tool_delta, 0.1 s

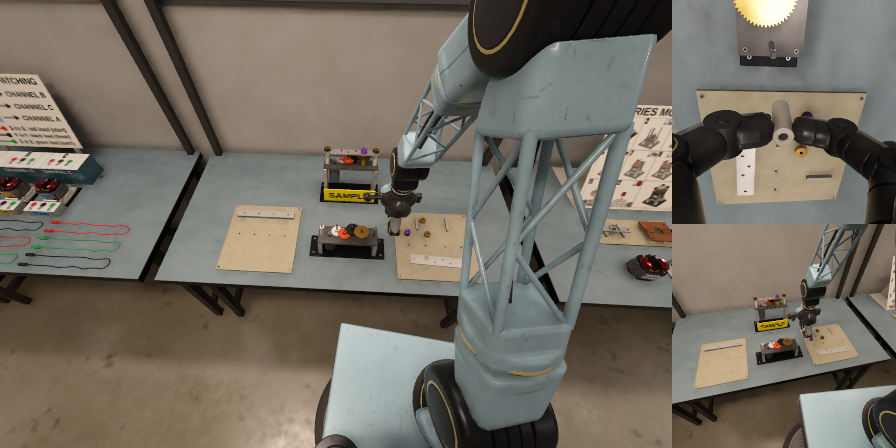R 181 751 531, 1 100 9, 5 -9 99, 11, tips 0 -19 157, 30 99 174, 0 15 159, -30 99 175. Base. Camera 1791, 0 82 57, 100 0 0

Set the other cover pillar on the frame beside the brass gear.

R535498475500500500489t500504498i500496502m500494497r500497501
